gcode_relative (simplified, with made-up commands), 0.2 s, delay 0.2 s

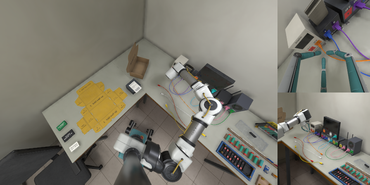R 837 -82 66, 63 -14 -77, -77 0 -63, 21, tips 0 -17 200, 15 8 199, -15 8 200. Base. Camera 164 19 930, 34 16 -93, 42 -91 0

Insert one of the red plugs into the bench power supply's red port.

G91 G1 X-11.4 Y4.4 Z-0.3 A0.5 B3.0 C7.5 S21.1
